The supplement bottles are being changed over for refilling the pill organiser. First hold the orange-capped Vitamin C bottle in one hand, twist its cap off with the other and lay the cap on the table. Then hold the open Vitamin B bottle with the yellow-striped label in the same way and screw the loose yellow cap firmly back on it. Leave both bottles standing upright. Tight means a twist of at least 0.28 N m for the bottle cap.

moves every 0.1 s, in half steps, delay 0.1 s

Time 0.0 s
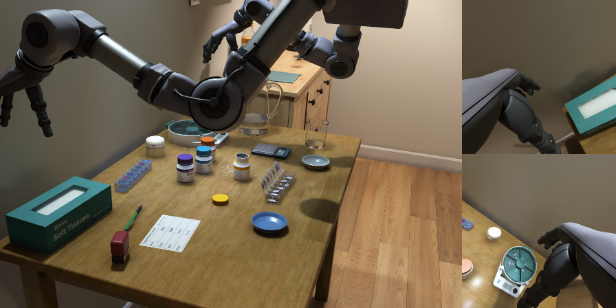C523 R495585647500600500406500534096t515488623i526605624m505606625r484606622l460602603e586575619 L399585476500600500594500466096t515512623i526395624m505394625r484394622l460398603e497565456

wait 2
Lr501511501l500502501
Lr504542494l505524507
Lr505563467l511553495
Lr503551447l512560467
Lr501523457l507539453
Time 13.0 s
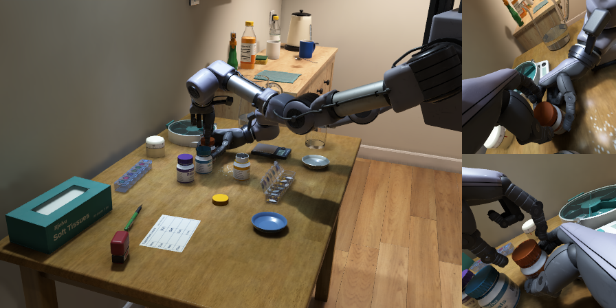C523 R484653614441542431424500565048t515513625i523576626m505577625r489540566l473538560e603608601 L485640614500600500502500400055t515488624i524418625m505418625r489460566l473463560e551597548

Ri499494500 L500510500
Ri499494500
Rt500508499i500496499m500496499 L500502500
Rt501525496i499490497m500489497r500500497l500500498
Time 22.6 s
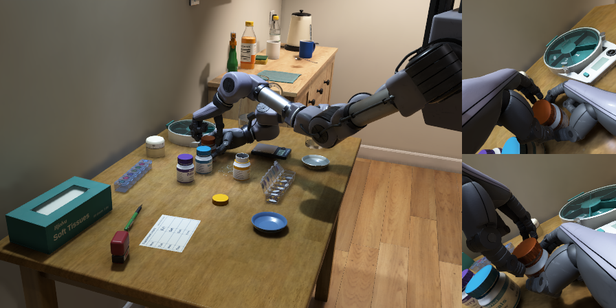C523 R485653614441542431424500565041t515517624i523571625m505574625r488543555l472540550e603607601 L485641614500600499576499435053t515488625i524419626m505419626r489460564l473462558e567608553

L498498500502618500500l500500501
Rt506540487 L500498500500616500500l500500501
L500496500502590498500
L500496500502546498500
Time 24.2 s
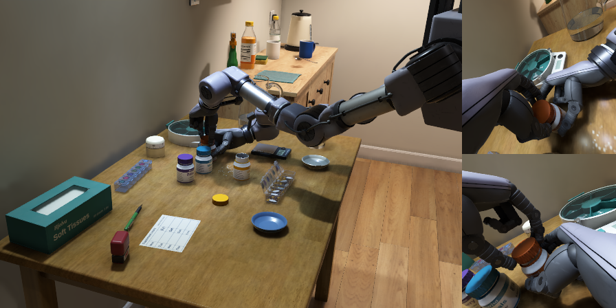C523 R484653613441542431424500565041t516516624i523571625m505574625r488543555l472540550e603607601 L485640614500600500561500421037t514481624i523428626m505428625r489460565l473462558e562607550

Rt503540487 L502496502498384500500t504467490l500500497
L500496502498386502500t504471492i499517496m500515495r500500497
L498494502498384502500t504475493i499516496m500513495r500500497l500500498
L500494502498390502500t504478494i499514497m500511496l500500498
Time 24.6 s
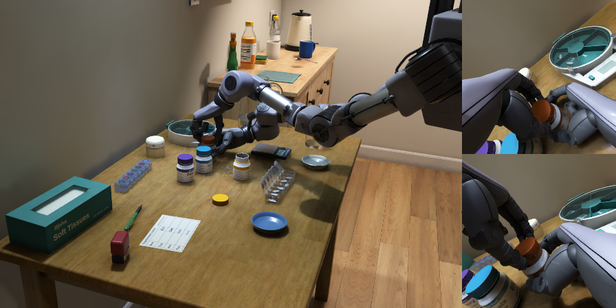C523 R485652614441542432424500565041t515516624i523571625m505574625r488543555l472540550e603608601 L485640614501600501600499491037t515480624i523428625m505429625r489460561l473462556e571605558

L498494502498396502500t503483497i499511498m500509498r500500497l500500498
L498496500498430502500t502486497i499509498m500507498l500500498
L498496498498466502500t501487498m500506499r500499497l500499498
L502500498t501488498i499508499m500505499l500499498
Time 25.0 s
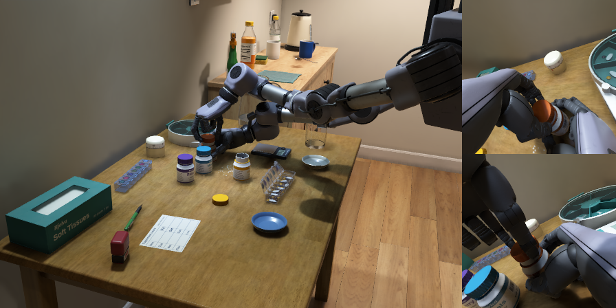C523 R484653614441542432424500566041t515516624i523571625m505574625r488543555l472540550e603607601 L485639614499600500595501532038t515481624i523428625m505429625r488459558l473462553e567593564

Lt501489498i499507499m500504499l500499498
Lt501487498r500499499
Lm500505499l500499499
Rt503527494i499486497m500488497 L500496500r500499499
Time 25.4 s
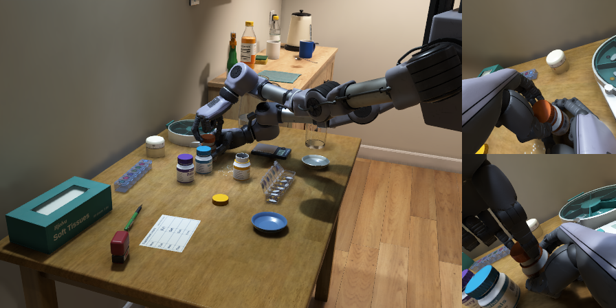C523 R484653614441542431424500565041t515516624i523571625m505574625r488543555l472540550e603607601 L485639614500600500595500532038t515481624i523428626m505429625r488458556l472461551e567593564

Rt501506499i500497499m500497499 L500484500r500499499l500499499
Rt500499500i500501500m500501500 L496470494502500498500
L487452476502502496500
Ri500501500m500501500 L476452449502504494500
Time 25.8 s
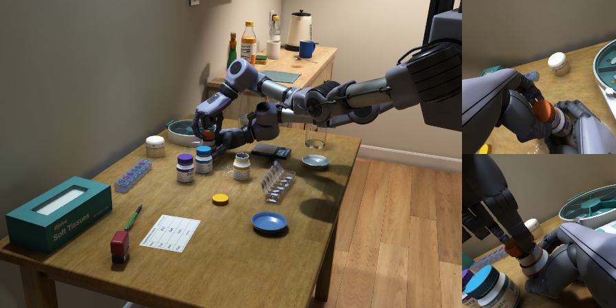C523 R484653614441542431424500565046t515514624i523573625m505576625r488543555l472540550e603607601 L484633612501600501595499531038t515481624i523428626m505429626r488457556l472460551e566593563

Rt500501500i500501500 L465476417504508492500
Rt500498500i500504500m500503500 L460502393506512490500
Rt500495500i501508500m500508500r500498504l500499503 L463510381504516492500
Rt500493500i501510500m500511500r500499505l500499504 L469504379504520496500t501486497i499508498m500506498
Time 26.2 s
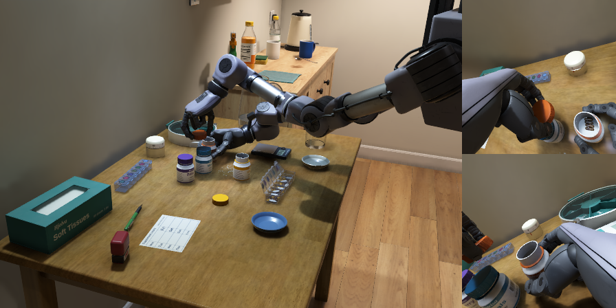C523 R484653613441542431424500565051t514512624i523577626m505579625r488542556l472540551e603607601 L477631592507600504597492523038t515481624i523428626m505429626r488457556l472460551e563604553

Rt500493500i501511500m500511500r500499505l500499504 L479496381502526502500
R504494506t500495500i501508500r500499506l500499505 L489490382500530506500
R517476519m500503500r500499505l500499504 L501486380496534510500t501484497i499509498m500507498
R529458533m500500501r500499504l500499504 L506500392494532510500t502481496i499511498m500508497
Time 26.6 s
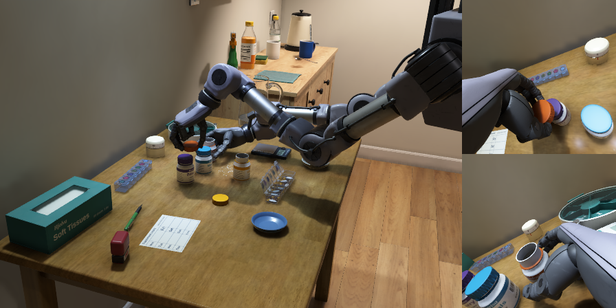C523 R486650615441542431424500565069t514505624i524588626m505590625r489540564l473538557e605610600 L474630567504600503600496503038t515481624i523428625m505429625r488457556l472460551e562618536

R536448541m500499500 L505544418494522508500t502480496
R534444541t501500500r500500501 L500586444496512504500
R529440535r500500501 L499608464
R527436533 L497610472
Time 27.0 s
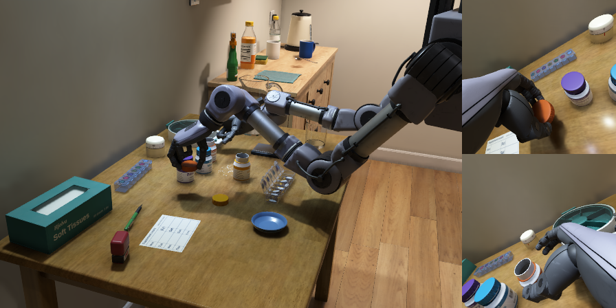C523 R493637624441543432425500566069t515505624i524588626m505589625r489540566l473538559e610616598 L475647553501600500600499491037t515481624i523428626m505429625r488457556l472460551e566628521

R527438529 L497588478t502482497i499510498
R523444527 L497560486
R513466516 L498526494
Lt501483497i499509498m500506498
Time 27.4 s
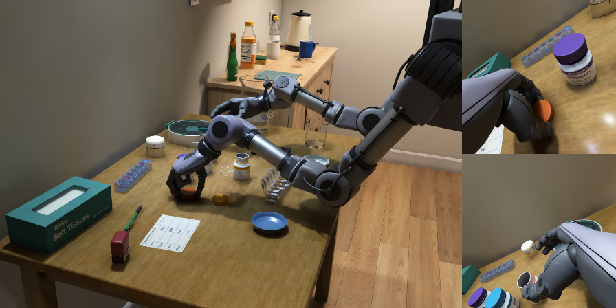C523 R497628628441542432425500566069t515505624i524588626m505589625r489540566l473538559e612618599 L474657551500600500600500491037t515482624i523429625m505429625r488457556l472460551e569631516

R500500500 Lt501484497
L502502500500500500500m500505499
Lt501490498i500505499m500504499
L502502500500498500500t500498500i500501500m500501500
L502502500500496500500t500501500i500499500m500500499
